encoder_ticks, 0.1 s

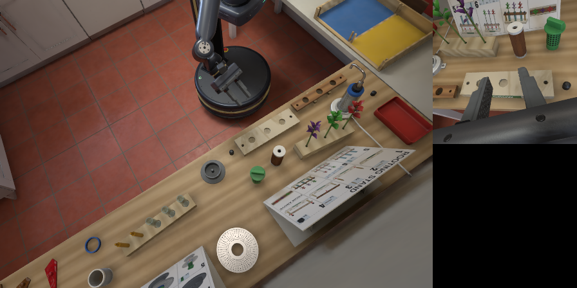R joints 66 57 59 66 52 83, 486 -548 1015, 83 -9 -55, -11 -99 -1, 38. Torso joints 530. Base. Camera 789 -981 1815, -31 26 -91, 79 60 -10
2794,2694,2714,2803,2638,2989,38,530,0,0,2048

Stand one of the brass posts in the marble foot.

2791,2699,2705,2797,2626,3001,38,530,0,0,2048
